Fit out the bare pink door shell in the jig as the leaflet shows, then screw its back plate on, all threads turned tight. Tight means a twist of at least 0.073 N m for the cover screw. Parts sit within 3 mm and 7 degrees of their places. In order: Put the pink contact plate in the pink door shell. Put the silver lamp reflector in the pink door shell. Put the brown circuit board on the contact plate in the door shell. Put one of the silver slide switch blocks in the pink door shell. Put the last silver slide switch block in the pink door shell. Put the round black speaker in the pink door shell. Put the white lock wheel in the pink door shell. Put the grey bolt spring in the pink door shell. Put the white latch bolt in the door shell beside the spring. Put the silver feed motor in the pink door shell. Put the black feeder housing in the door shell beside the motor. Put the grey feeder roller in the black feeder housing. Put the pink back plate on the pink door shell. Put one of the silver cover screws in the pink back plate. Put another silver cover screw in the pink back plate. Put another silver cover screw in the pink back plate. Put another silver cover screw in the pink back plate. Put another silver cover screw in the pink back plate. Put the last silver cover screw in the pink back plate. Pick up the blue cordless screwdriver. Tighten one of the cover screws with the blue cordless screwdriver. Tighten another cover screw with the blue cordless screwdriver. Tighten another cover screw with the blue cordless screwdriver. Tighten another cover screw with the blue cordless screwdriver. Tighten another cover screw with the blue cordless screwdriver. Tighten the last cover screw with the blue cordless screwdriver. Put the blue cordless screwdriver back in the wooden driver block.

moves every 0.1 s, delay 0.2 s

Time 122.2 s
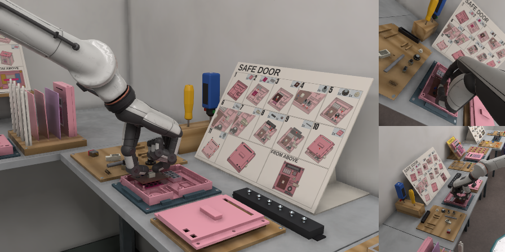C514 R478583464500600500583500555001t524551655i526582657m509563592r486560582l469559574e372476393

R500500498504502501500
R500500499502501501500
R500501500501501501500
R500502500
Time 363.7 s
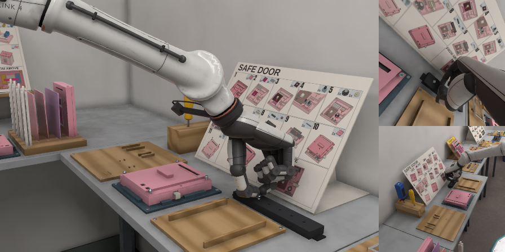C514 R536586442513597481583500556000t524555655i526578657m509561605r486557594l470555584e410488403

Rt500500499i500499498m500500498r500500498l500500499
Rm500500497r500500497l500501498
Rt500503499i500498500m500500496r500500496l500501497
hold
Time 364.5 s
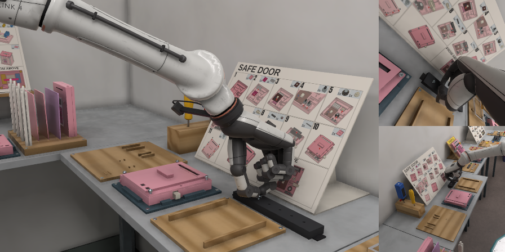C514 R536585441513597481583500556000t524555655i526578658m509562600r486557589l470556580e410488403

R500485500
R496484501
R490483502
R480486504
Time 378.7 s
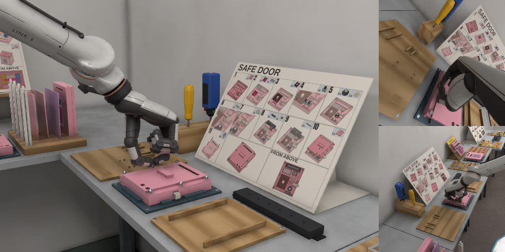C514 R478582476510599486583500556000t524555654i526577657m509562600r486558589l470557581e377476400

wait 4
R500499499
Ri500499499m500500501l500500501
Rt500497501i500502500m500500503r500500503l500500502
Rt499496501i499505500l501499504
Rt499496501m500500503r499500503l501499504
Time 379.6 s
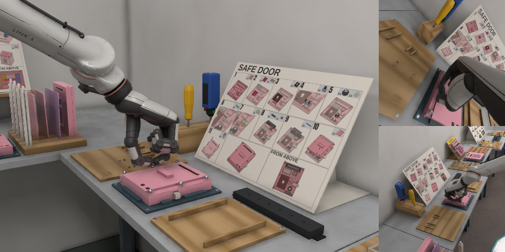C514 R478582476510599486583500556000t525555654i526578657m509562600r486558589l470557581e377476400

Rm500500503r500499502l500499502
Rr500499502
Rt500499500
hold
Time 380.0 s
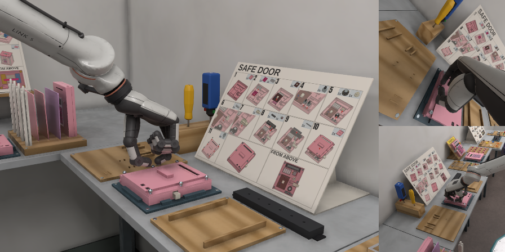C514 R478582476510599486583500556000t524551655i525583657m509562605r486557594l469555585e377476399

hold
R499498500
R499494500e500495500
R500488500e500488500
R500482500e500482500
R499477499e499480499
R499473500e498479498
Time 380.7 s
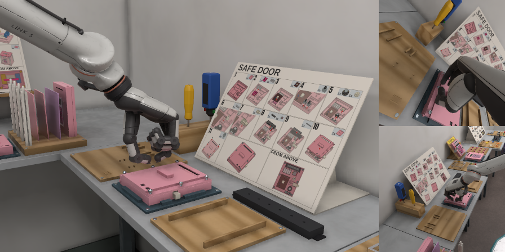C514 R478578476510599486583500556000t524551655i525583657m509562605r486557594l469555585e377472399

R500475500e499479499
R500479500e500479500
R500481499e501480500
R499481499e500480500
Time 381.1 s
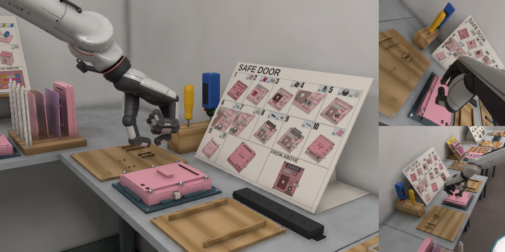C514 R478566476510599486583500556000t524551655i525583657m509562605r486557594l469555585e376463399

R499480500e500479500
R499479500e500479500
R500478500e500479500
R500478500e500479500
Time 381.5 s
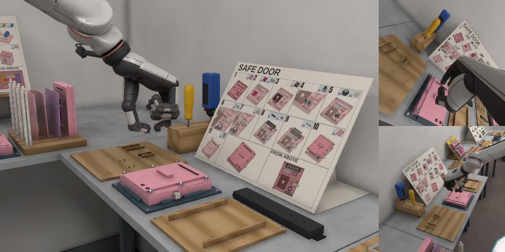C514 R478559476510599486583500556000t524551655i525583657m509562605r486557594l469555585e376454399

R500479500e500479500
R499482499e501480500
R499486499e502480501
R500492500e502487501
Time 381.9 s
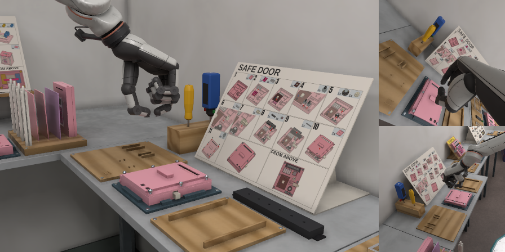C514 R478549476510599486583500556000t524551655i525583657m509562605r486557594l469555585e377445399

R500498500
hold
hold
hold
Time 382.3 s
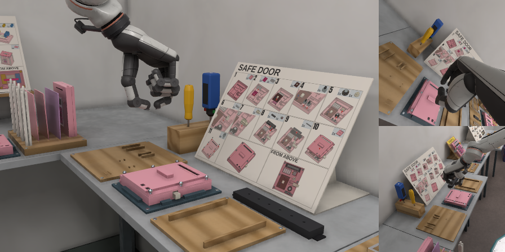C514 R478547476510599486583500556000t524551655i525583657m509562605r486557594l469555585e377441400

hold
B505502500
B517507500
B531512500
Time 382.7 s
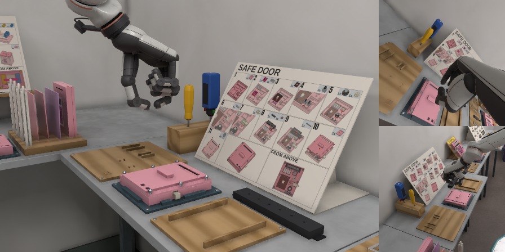C514 R478547477509599486583500556000t524551655i525583657m509562605r486557594l469555585e377441400

B541516500
B544518500
B540516500
B531512500
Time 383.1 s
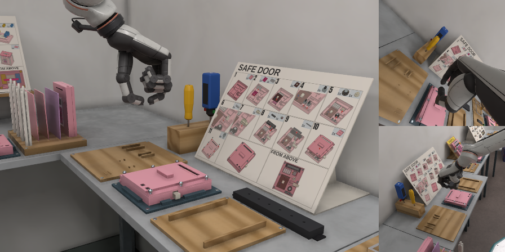C514 R470547495510599486583500556000t524551655i525583657m509562605r486557594l469555585e370441416

B516506500
hold
hold
hold
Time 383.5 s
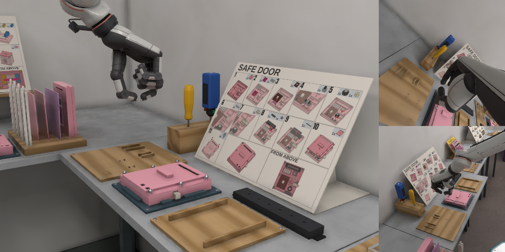C514 R468547501510598486583500556000t524551655i525583657m509562605r486557594l469555585e367441425

hold
hold
hold
hold
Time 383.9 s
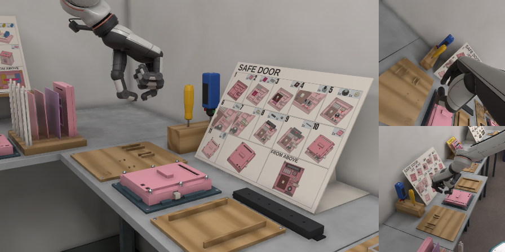C514 R468547501510599486583500556000t524551655i525583657m509562605r486557594l469555585e367441425

Rt500498503i499504504m499500503
Rt500484514i497520516m499502521r500499508l501499503
Rt500465522i499542521m497525553r499504540l502496524
Rt498448517i504554513m496568565r495547573l498521559
Rt499454505i506540501m496579543r495577565l491571561
Rt498472497i505516498m500557514r498582529l487585531
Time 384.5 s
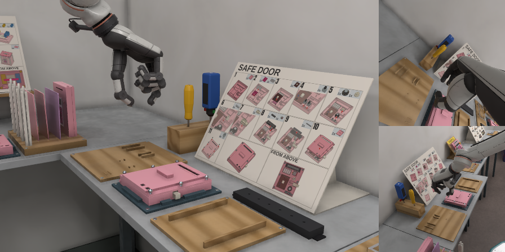C514 R468547501510599486583500556053t524523675i523619679m506576650r486557625l471551604e367441425

Ri503505498m501524500l494556501
Rr501519497l500524493
hold
Rl500507496
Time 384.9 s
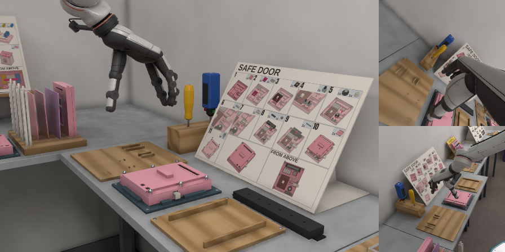C514 R468547501510599486583500556136t521485675i530644678m505648678r482646673l460638650e367441425

R500499500t500508501i500501499m500495500r500496500l499499500
R502496502t500514501i500495499m500490500r500490500l499495503
R505493506501500500500t500515501i500494499m500487501r500488500
R511488514502500499500t500512500i500495498m500487500r500488500
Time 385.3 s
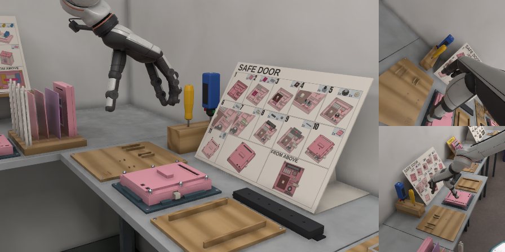C514 R468547501510599486583500556131t521490676i530640680m505646678r482646673l460643648e367441425

R519483522504500498500t500513500i500493499m500488500r500488500l501494503
R526480531505500498500t500513500i500489500m500488500r500488500l501492504
R531479536506500498500t500513500i500488500m500488500r500488500l501492503
R534478540507499498500t500511500i500488500m500488500r500488500l500490503
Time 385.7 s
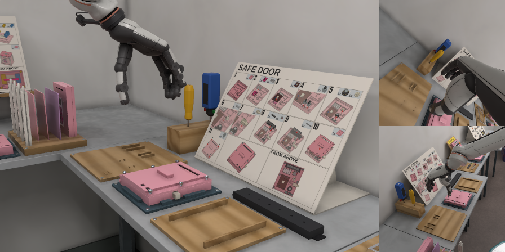C514 R475541509511599490583496555100t522508677i530630678m505629678r482629673l461636652e372443429

R534477540507499497500t500509500i500488500m500488500r500488500l500489501
R534477539507500496500t500508500i500488500m500488500r500488500l499492500
R535477541508500496500t500508500i500488500m500489500r500490500l499494498
R534478540508499497500t500502500i500498500m500499500r500495500l500492499
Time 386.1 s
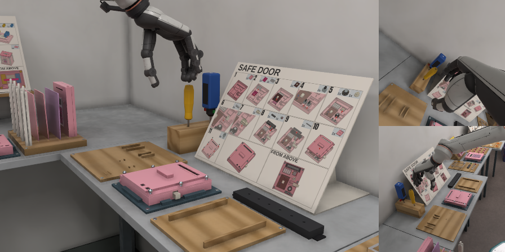C514 R490532527513599498583490556069t522522677i530614678m505612678r482613673l462619656e383448440

R532479537508499497500t500497500i500499500m500499500r500499500l500496500
R528482532507499496500t500502500i500497500m500498500r500498500l500498500
R523486526506499496500t500509498i500494499m500496499l500496500
R514491516t500501500i500499500m500499500r500499500l500499500
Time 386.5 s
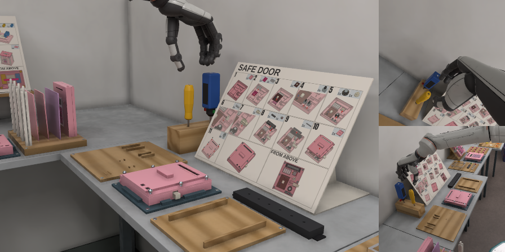C514 R505523545516598508582483555061t521525677i530607678m505607678r482606673l461612655e395457450

R508495508503500498500t500501500i500499500m500499500l500497500
R502497503t500509499i500495500m500497500
R500498500t500501500i501500500m501500500
Rt500497500i500502500m500501500
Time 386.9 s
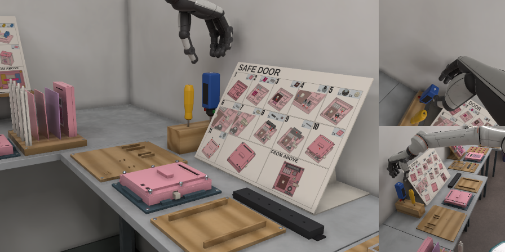C514 R511520551518598512581479555052t521530676i529603678m506604678r482605673l461609655e398461453

Rt500494501
hold
hold
hold
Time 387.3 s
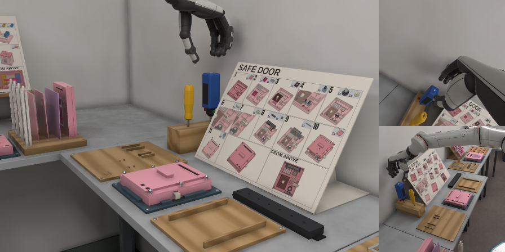C514 R511520552519597512581478555053t521529677i529604678m506604678r482605673l461608655e398460453

hold
hold
hold
hold
hold
R498498498
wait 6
R501501500
R504503501
R507508502
